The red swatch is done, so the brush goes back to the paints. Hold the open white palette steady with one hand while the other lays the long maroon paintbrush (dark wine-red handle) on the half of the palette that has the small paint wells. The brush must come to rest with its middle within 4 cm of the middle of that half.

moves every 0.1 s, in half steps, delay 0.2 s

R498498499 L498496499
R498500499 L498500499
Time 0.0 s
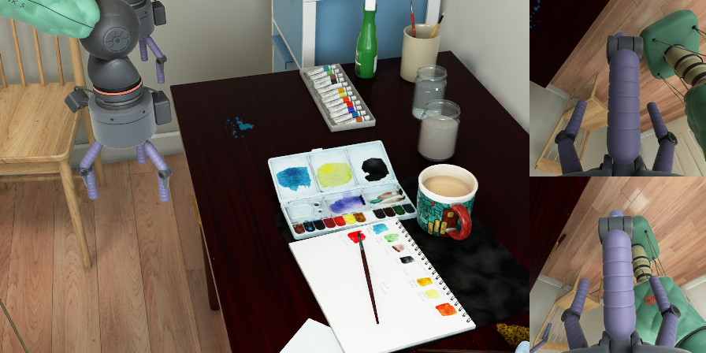C537 R451661455500600500493500400102e382553427 L437672558500600500493500400102e374551567

R498508499e504516500 L498508499e504514500
R497522498e503528499 L498522499e504528500
R497538498e503544499 L497536498e503544499
R497548498e503554502 L497548498e503554499
R498558499e508560502 L497558498e509560501
R498562499e508562502 L498562499e512562500
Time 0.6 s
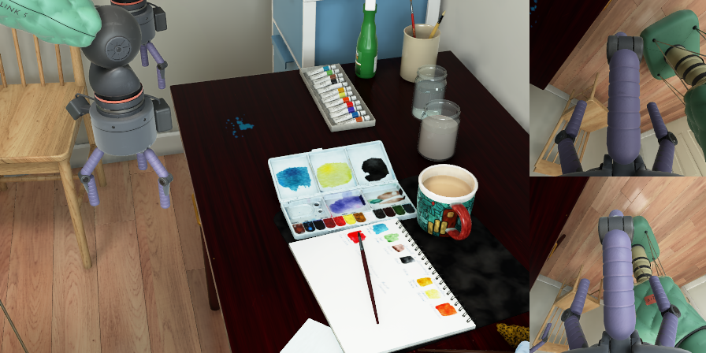C537 R451666455500600500493500400102e382559427 L437677558500600500493500400102e374557567

R498554499e506556501 L498554499e509556501
R498548499e504552500 L498548499e505552499
R497542498e504548500 L497542498e504548500
R496544500e504550500 L497542498e503550499
R498548499e504554500 L498546499e504554500
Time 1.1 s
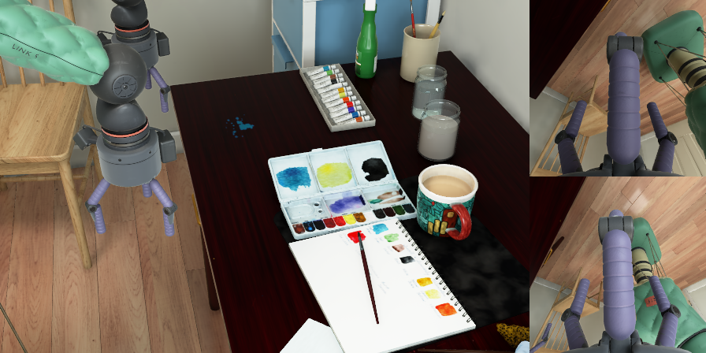C537 R451678455500600500493500400102e383571427 L437690558500600500493500400102e375569567

R498550499e502558501 L498550499e504556500
R498550499e502558501 L498550499e504556500
R498550499e502556501 L498550499e503556499
R498548499e504554500 L498546499e503554499
R498550499e504554500 L498548499e504556500
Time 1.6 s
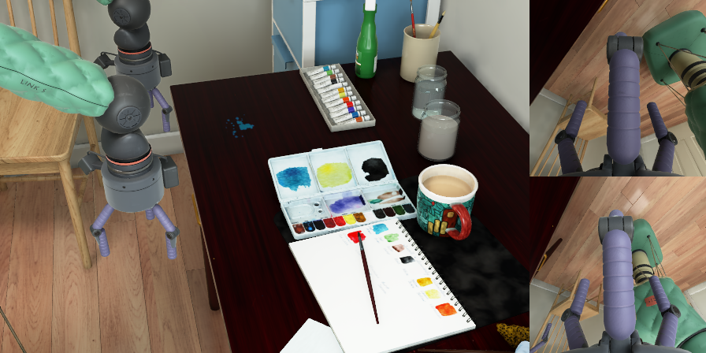C537 R451690455500600500493500400102e382583427 L437701558500600500493500400102e375580567

R498550499e504556500 L498550499e504556500
R497552498e502558501 L498552499e504558500
R498546499e500556500 L498546499e501554498
R498534499e497550501 L498534499e497548498
R498520499e500534500 L498520499e497532498
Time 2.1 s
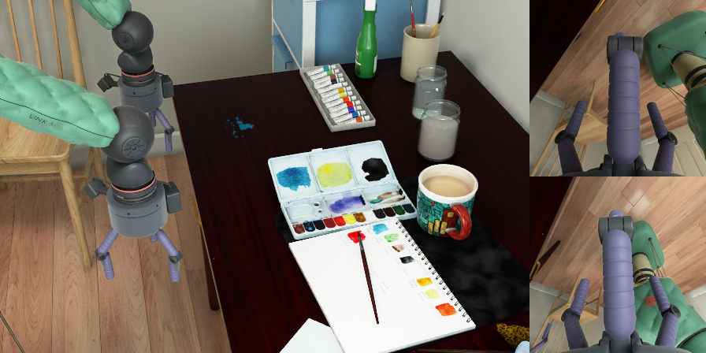C537 R451702455500600500493500400102e382595427 L437713558500600500493500400102e374592567

hold
hold
hold
hold
hold
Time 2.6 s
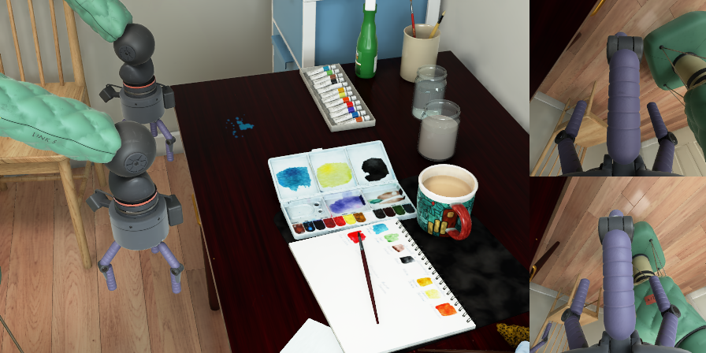C537 R451705455500600500493500400102e382598427 L437717558500600500493500400102e373596567

hold
R504498498500494496488 L515492483499496495492
R510498495498486492478 L537486466497492489486
R517498492498478487500 L566480442496488484500
R522498490498474485470 L582476426495486481479
R526500488497472482500 L596474415495486478500
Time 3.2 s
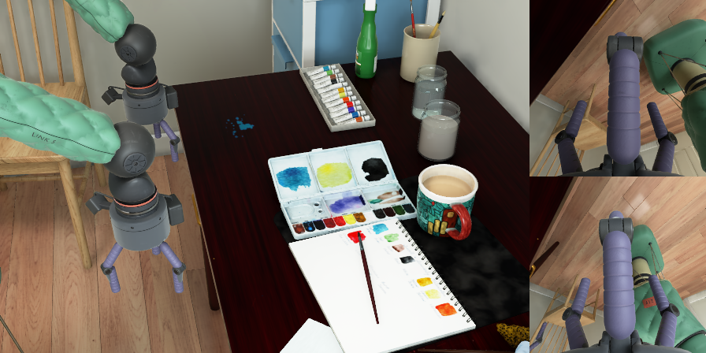C537 R453706454504600499500499400087e381598427 L442716554505600499497499400094e375596565

R528500489497470482489 L600474413493484477494
R528498489497470482500 L601476414493484477500
R530498490497470482487 L603476415493484477493
R528498489497472482500 L603478415493484477500
R528498489497470482488 L605480416492484474494
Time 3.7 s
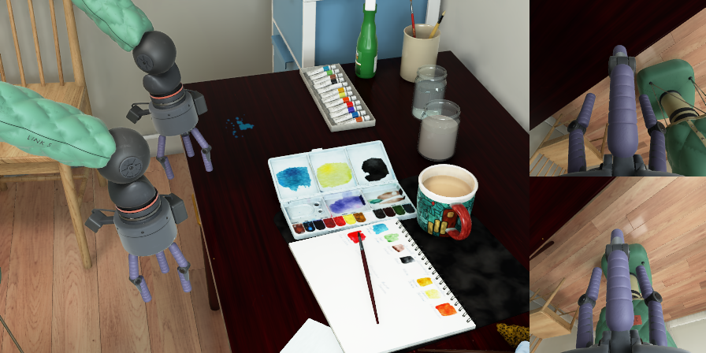C537 R460706452517599500522496402052e380598425 L464711535521598496508494400069e384599557

R527498491497470482500 L605482416492484474500
R527498491497470482488 L604482418494484475493
R527498491497470482500 L605484419493484477500
R528498489497470482487 L607486420493484477493
R528498489497470482500 L607490420494484475500
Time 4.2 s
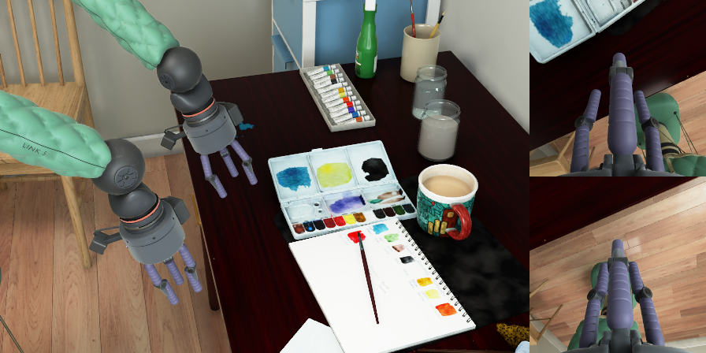C537 R466706450530595503542489410030e380598423 L488707517538592495519487403056e394605546

R527498491497472482477 L609492421494484475494
R525498494497472482500 L609494421494484475500
R519498495497472482500 L609496424492484474493
R515498495497476486500 L609500424494484475500
R509496496499482490500 L607504424494484475500
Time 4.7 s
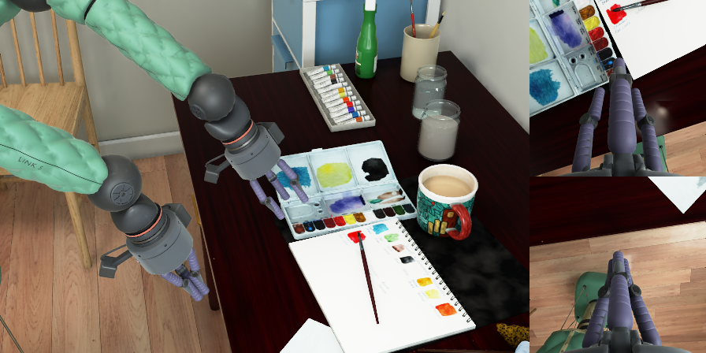C537 R472707448541591509559481422002e380599420 L512706499554584496528478406038e405618532

R505496499499490495500 L605508428494484475500
L603510431494484475500
L591516438494484475500
L581518448494484475500
L559518461495488478500
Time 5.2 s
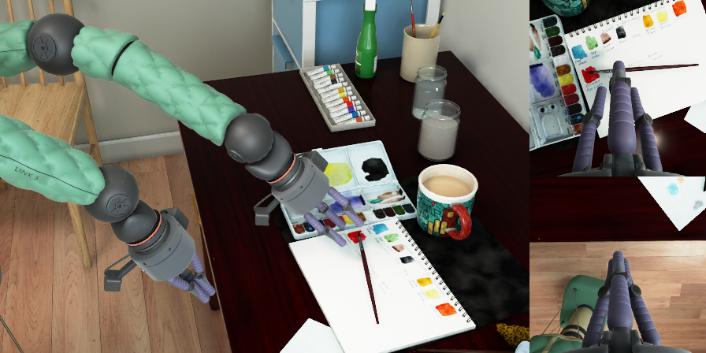C537 R474707447545589511565477427002e380599419 L535708483568574500534469411038e415641515

L541516476496490484500
L521508489
hold
L499498502
hold
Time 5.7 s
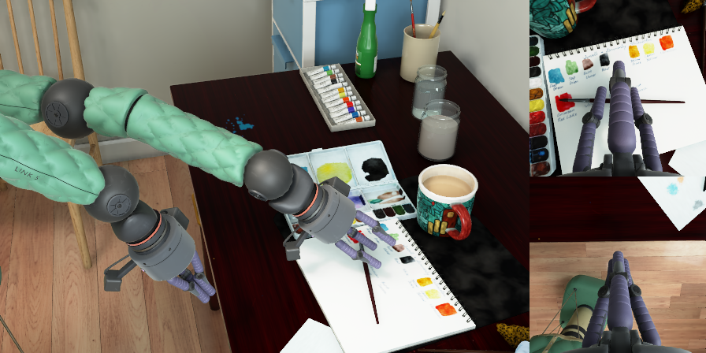C537 R474707447545589511565477427002e380599419 L545712477575566503537463415038e418659506

hold
hold
hold
L493496503
R496494502 L490494505
L490492505
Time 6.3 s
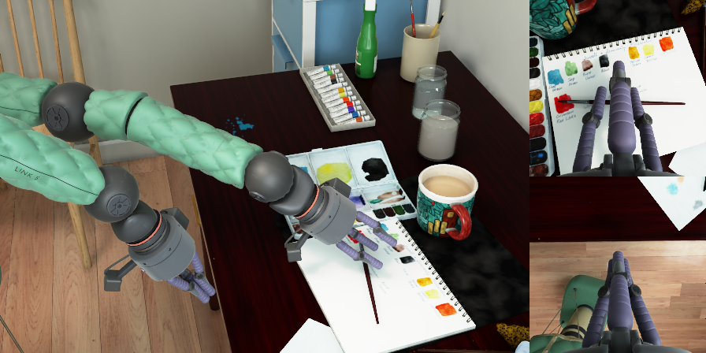C537 R474707447545589511565477427002e380599419 L545712477575566503537463415038e418659506

hold
hold
hold
L496510500
L498520496
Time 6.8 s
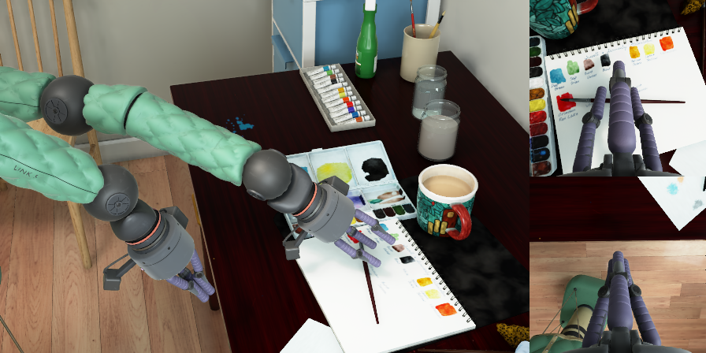C537 R473706447545589511565477427002e379599419 L544712477575566503537463415038e417657507

L496530495
L497530498499500497500
L495524501
R498496503 L494516506500500500500
L489508510499500506500
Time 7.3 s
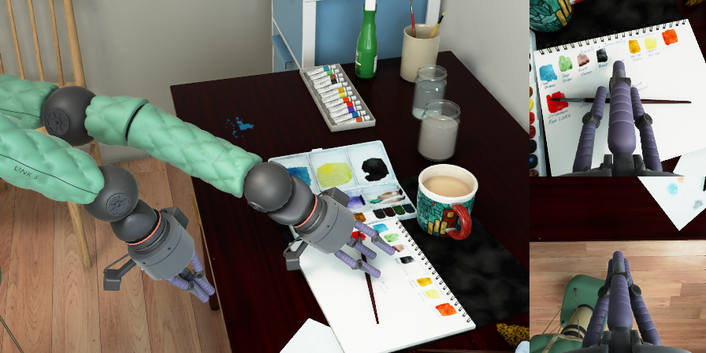C537 R474706447545589511565477427002e379599419 L544718476575566503536462415038e418662506

L486502515499500509500
L481500519499500513500
L480500521501500514500
L480500518501500514500
L482500515500500512500
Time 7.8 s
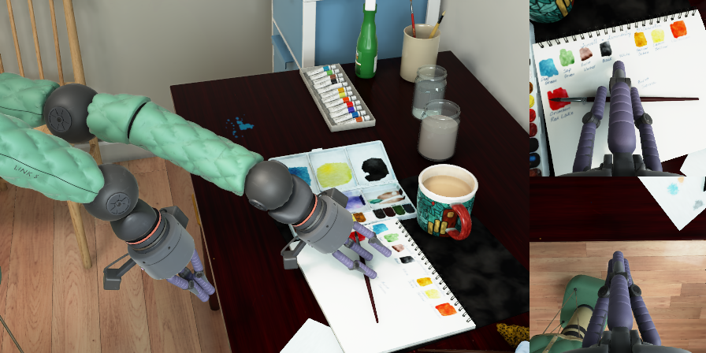C537 R473706448545589511565477427002e379599419 L543719479571571503539464415037e418661507

L487500511
L490500508500500504500
L492500505
hold
hold
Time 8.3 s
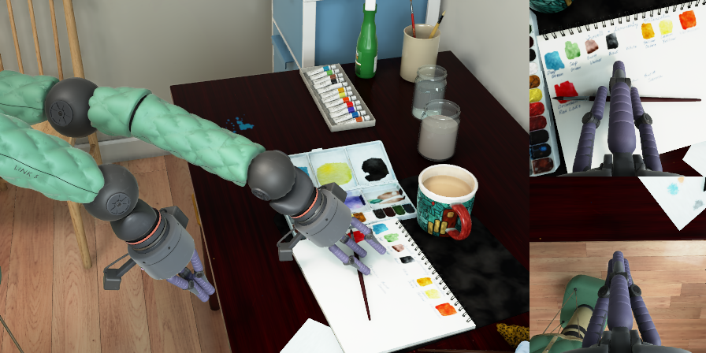C537 R474706448545589511565477427002e379599419 L541719481567574502540466415037e419659508

R497496501 L490500508500500504500
L484500514501500510504
L479500520501500514500
L476500520500500516507
L473498521500500516500
L470500522500500516511
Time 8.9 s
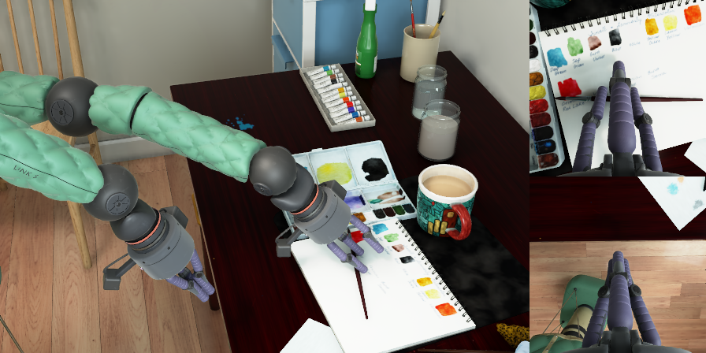C537 R473706448545589511565477427002e379599419 L539719482563578502542469415037e419658509

L468500522500500519500
L467500520500500519503
L466502514500500519500
L463502510500500519500
L463502508500500519500
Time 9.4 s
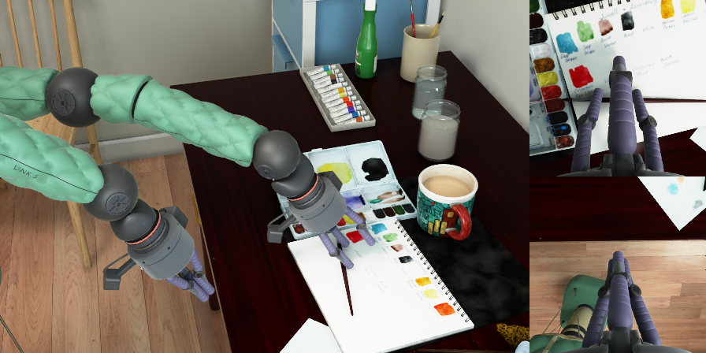C537 R473706448545589511565477427002e379599419 L534719486553585502546474415051e419655512

L464500506499500518500
L462500505500500516500
L463500503500500516500
L464500502500500516500
L467502501500500516500
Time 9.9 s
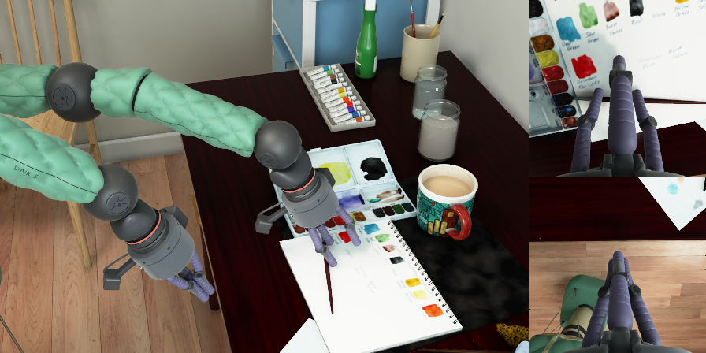C537 R473706448545589511565477427002e379599419 L527720488541591502549479415051e419653513

L470500503500500512500
L475500503499500509500
L482500503500500507500
L485496502499500506500
L477478495498500511500
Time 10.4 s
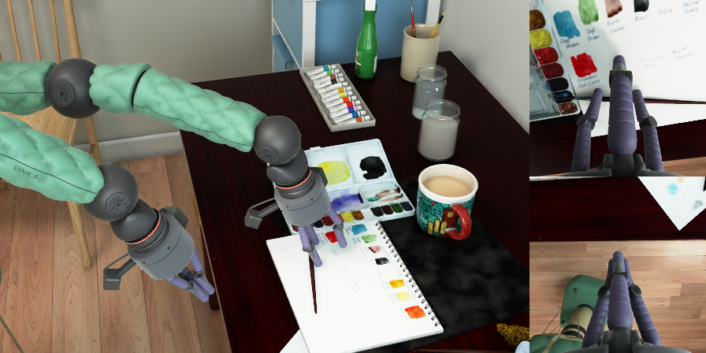C537 R473706448545589511565477427002e379599419 L522720488532595501551484415051e419652513

L464458490498500515490
L457456483499500518490
L454472484500500516486
L464494490500500512500
R499498502
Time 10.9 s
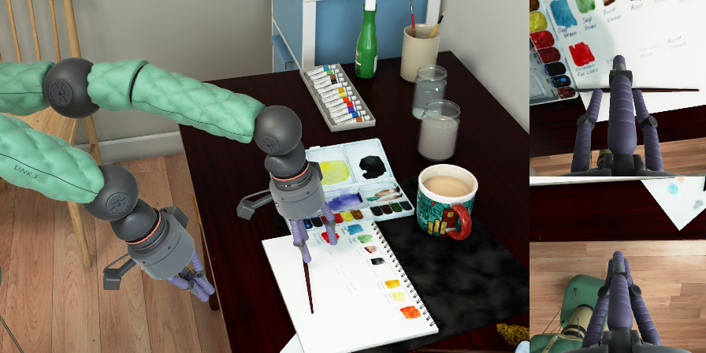C537 R473706448545589511565477427002e379599419 L517716486524597500552487415051e419652512

hold
hold
hold
hold
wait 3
L496496500
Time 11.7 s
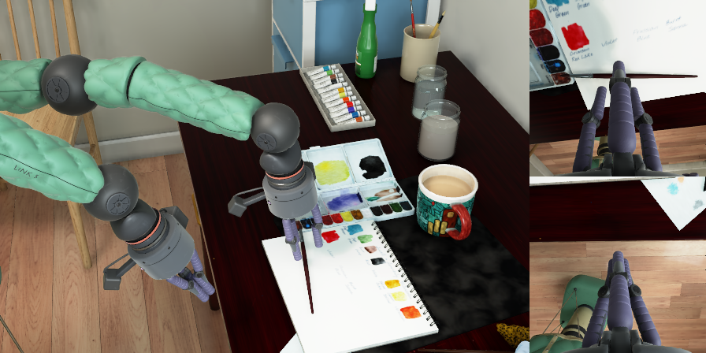C537 R473706448545589511565477427002e379599419 L514715485519598500552490415037e418650511

hold
hold
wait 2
L489510498499498502500
L485522493
L485532493499498502500
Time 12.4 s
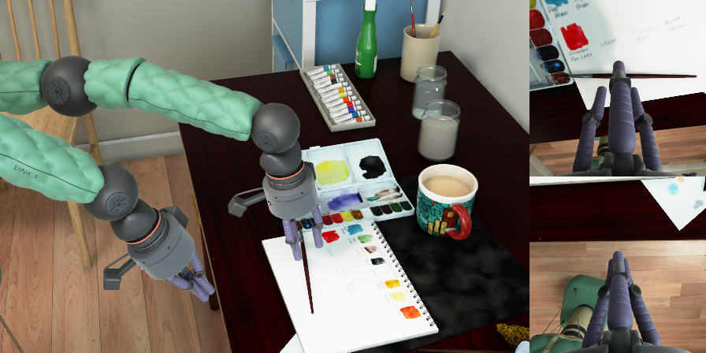C537 R473706448545589511565477427002e379599419 L513715484519598500553490416037e418650511

L489528495499498502500
L493522500501498503500
L495514501
hold
L496508502499500502500
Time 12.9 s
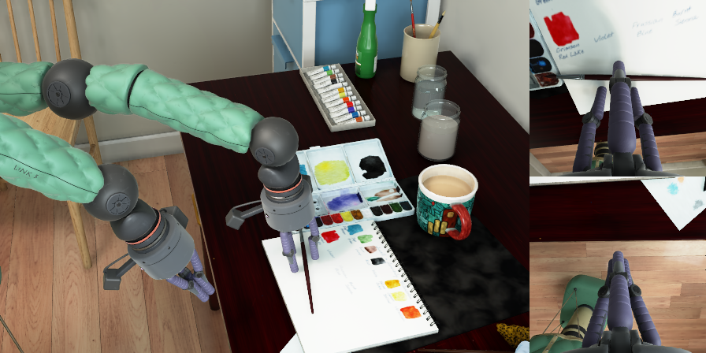C537 R473706448545589511565477427002e379599419 L512721483517598501554491417037e418653510

hold
hold
hold
L495506501
L495504501498500499490
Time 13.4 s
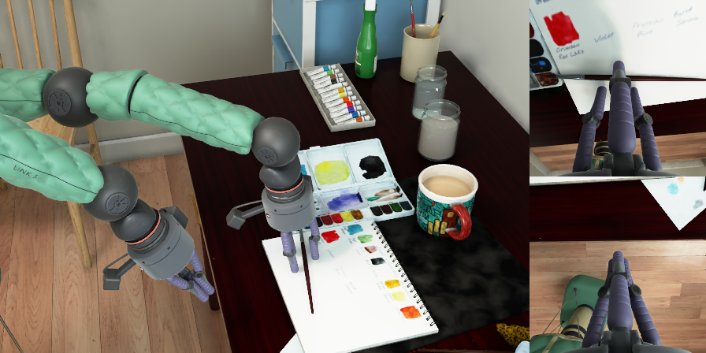C537 R473706448545589511565477427002e380599419 L512721483517599501555491417037e419655509

L495504501498500499490
L495504501500500500490
L496504500500500500475
hold
L497502501
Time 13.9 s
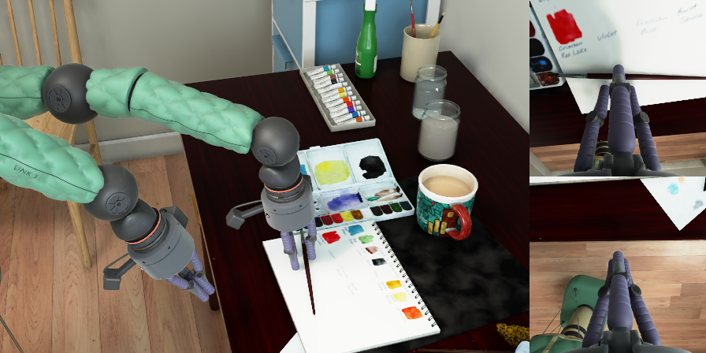C537 R473706448545589511565477427002e379599419 L512721483516599501555492417020e419654510

L496500502
L496492502
L497482501498502499500
L496468500498506499500
L495458501500512500500
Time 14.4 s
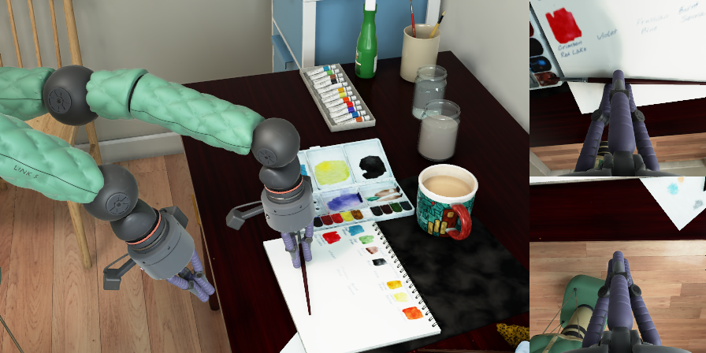C537 R474706448545589511565477427002e379599419 L512721483516599501555491417014e419654510

L492460502500514500500
L492470502500516500500
L495480501
hold
hold
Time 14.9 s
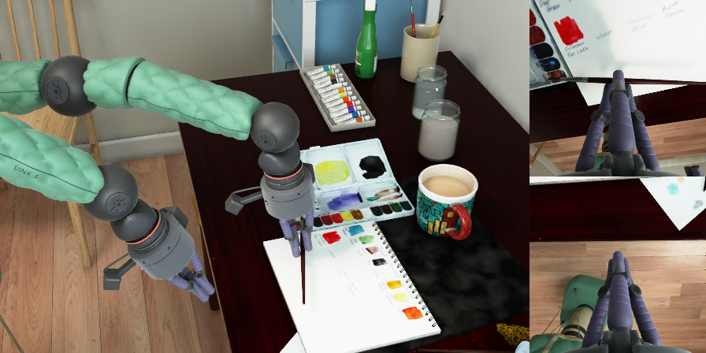C537 R473706448545589511565477427002e379599419 L512714483517599499546491412014e418649511

hold
hold
R509506512 L499496513499504497500
R522518525 L503494525497510493500
R540536543 L512494542496514491500
R552546557 L518492555496518488500
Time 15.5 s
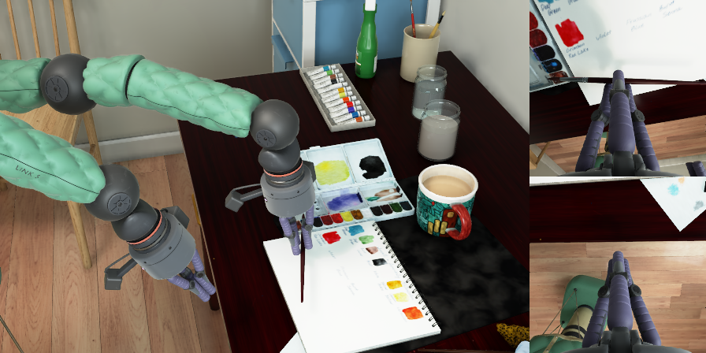C537 R475708449545589511564477427002e381600420 L512714484518598498544490411014e418647513

R557550568 L524494561496518488500
R560550571501500498500 L524494564494520487500
R564544572 L525494562494520487500
R566538566 L525494562495520485500
R560524548 L525496559497520486500
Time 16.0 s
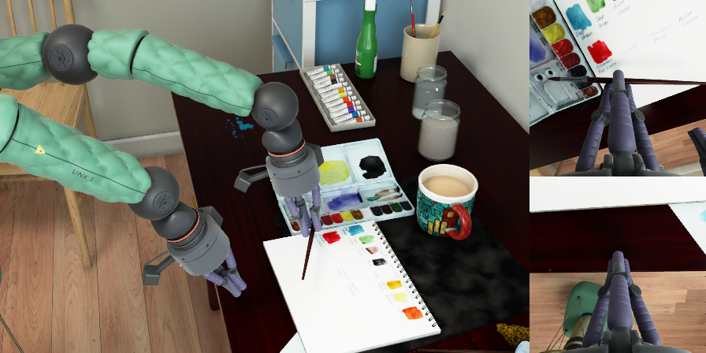C537 R488719463544589512565477427002e395612430 L518713497526596491529483406014e418640524

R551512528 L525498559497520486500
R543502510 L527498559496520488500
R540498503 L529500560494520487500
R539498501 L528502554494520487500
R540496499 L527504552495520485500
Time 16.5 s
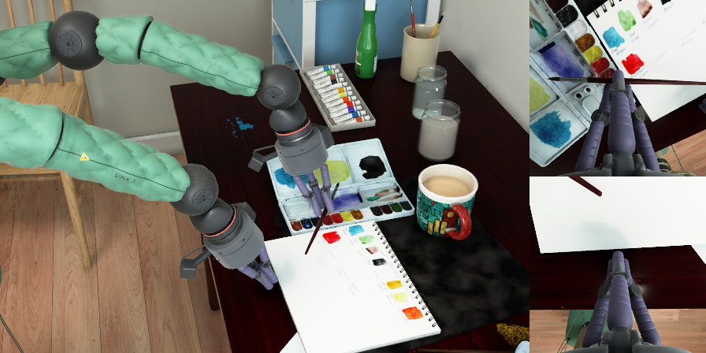C537 R500723470545589512565477427002e402622436 L524713510533593483513478403014e418641533

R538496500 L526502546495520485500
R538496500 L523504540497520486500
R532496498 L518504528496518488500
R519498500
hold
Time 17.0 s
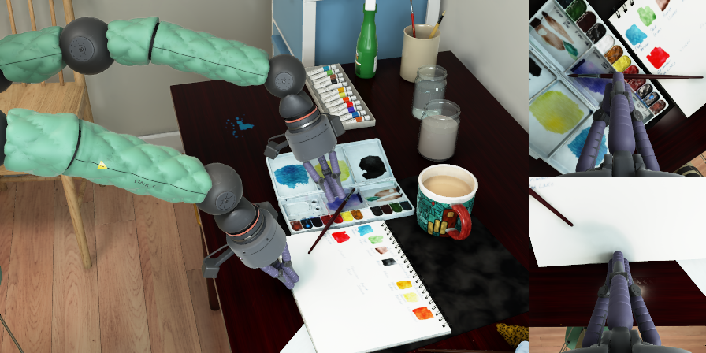C537 R509722470544589512565477427002e406628439 L531715520539588474495474404010e420648540

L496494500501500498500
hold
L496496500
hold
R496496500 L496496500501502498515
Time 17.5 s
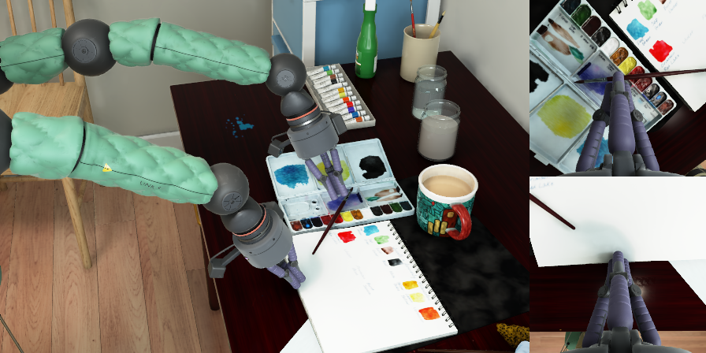C537 R510722470545589512565477427002e407629439 L531715521540588473493474404010e420648541

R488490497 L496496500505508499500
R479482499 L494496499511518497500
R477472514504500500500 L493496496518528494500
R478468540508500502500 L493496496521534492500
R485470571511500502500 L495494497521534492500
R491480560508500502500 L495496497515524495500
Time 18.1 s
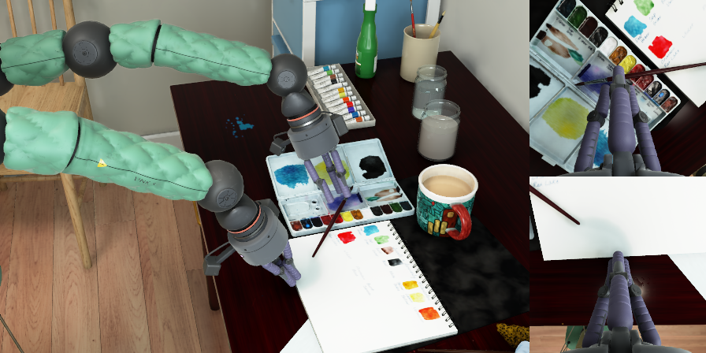C537 R507720471545589513564478427002e405625439 L531715521539589475481481404025e420648539

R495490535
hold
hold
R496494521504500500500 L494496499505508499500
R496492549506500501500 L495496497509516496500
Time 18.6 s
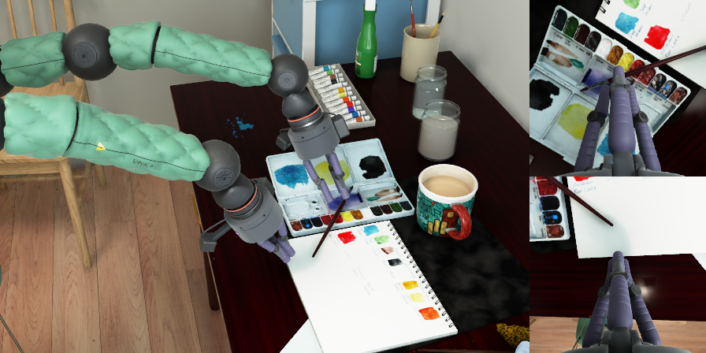C537 R506717480543589516565482426002e404624442 L531715520538589477468490406025e420649538

R496492584510500503500 L495496497516526493500
R499492602512500503500 L493498496519532493500
R503498607515500502500 L493498496523536493500
R506502597515500502500 L494500494524536491500
R508506575512498503500 L494500494524536491500
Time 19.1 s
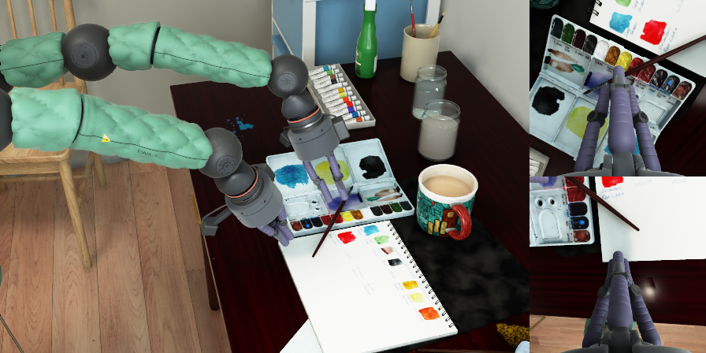C537 R505716494542588522565488425002e406628451 L531715520538590479453500412025e420649537

R507508551511498502500 L494498494524536491500
R503512525 L494498494524538491500
R500516507 L494498494521536492500
R498516499 L495500497518530494500
R497516498 L496498500512520496500
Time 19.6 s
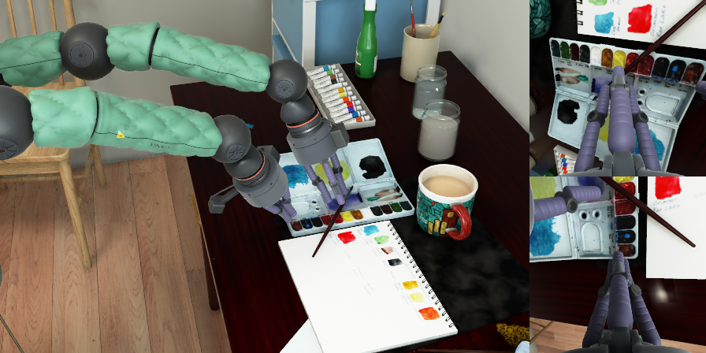C537 R507719508540587529566495425002e408634457 L530716519539591485431518430025e420647536

R497512498 L496498500507512497500
R498506499 L496496500
hold
hold
hold
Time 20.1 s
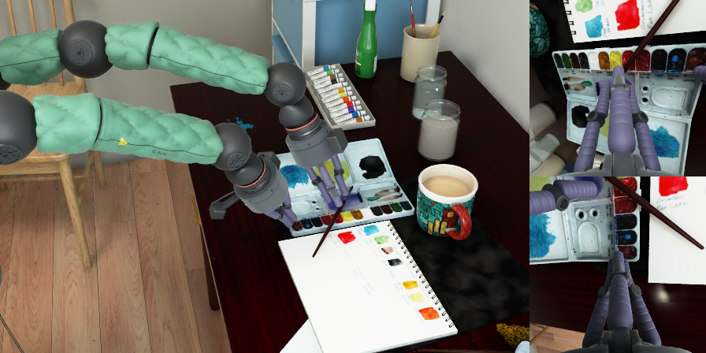C537 R507721508540587529565495425002e408635457 L530716519540591486423525441025e420646536

hold
L498496496
hold
hold
hold
hold
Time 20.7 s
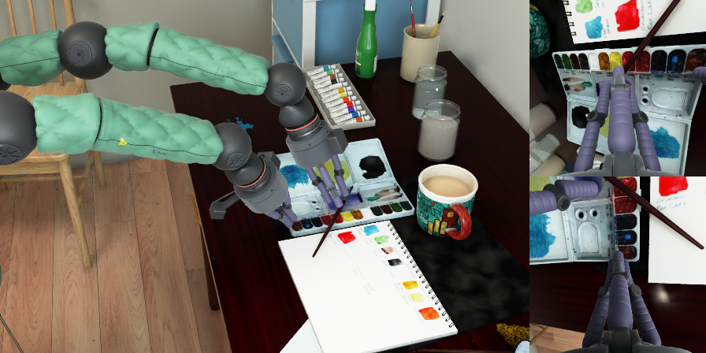C537 R507721508540587529565495425002e408636457 L530716518539591486423525441025e420647535

R497504498 L501506498
R497506498 L505516499
L508522498
L507520497
L504512498
L501506498
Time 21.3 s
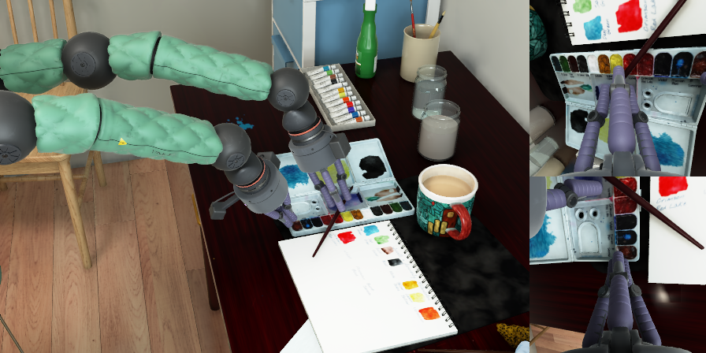C537 R507721508541587529565494425002e408635457 L532719518539591486423524441025e421651534

L498502499
L497500498
hold
hold
hold
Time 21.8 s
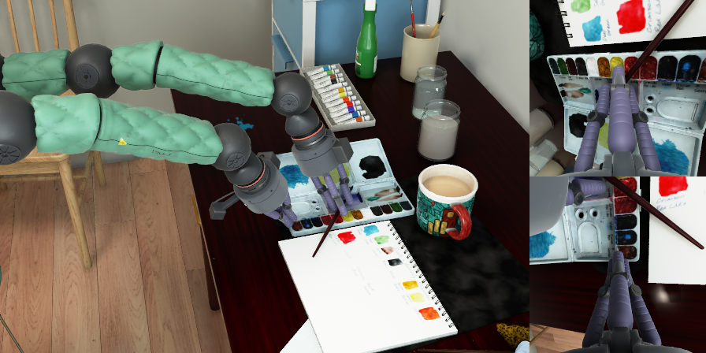C537 R507721508541587529565494425002e408635456 L533721518539591486423525441025e422656533

hold
hold
L494496499
hold
hold
L495498497
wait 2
L494498499
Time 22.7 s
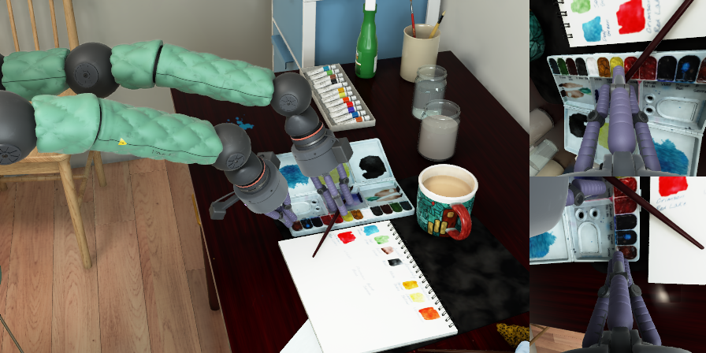C537 R507721508541587529565494425002e408635456 L533721518539591486423525441025e421656533

L494500499503500499484
hold
L496500500500500500500
hold
hold
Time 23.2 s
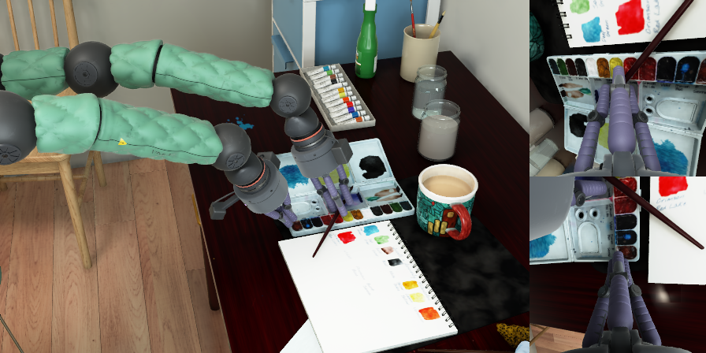C537 R507721508541587529565494425002e408635457 L533721518540591487423525441025e421655533

hold
hold
hold
L494494499500500500495
L494488499
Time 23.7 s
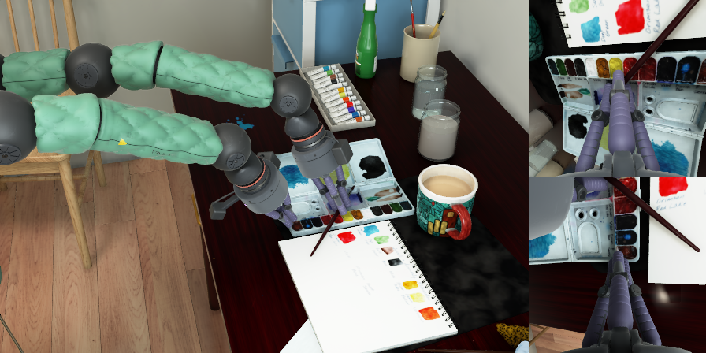C537 R507721508541587529565494425002e408635456 L533721518539591487423525441013e421656533

L494482499
L497474498
L496472500
L494472499
L494480499
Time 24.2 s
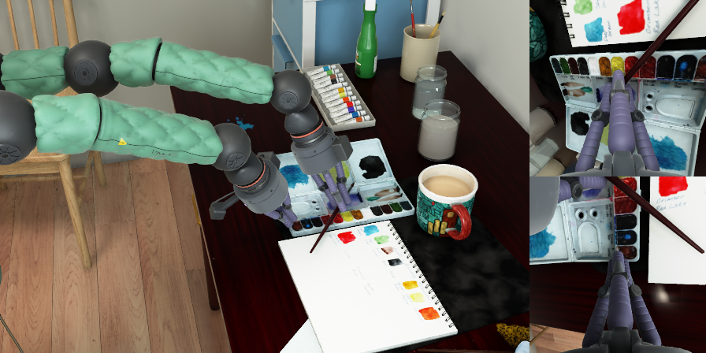C537 R507721508541587529565494425002e408635456 L533718518539591487423525441013e421654533

L494486499
hold
hold
hold
hold
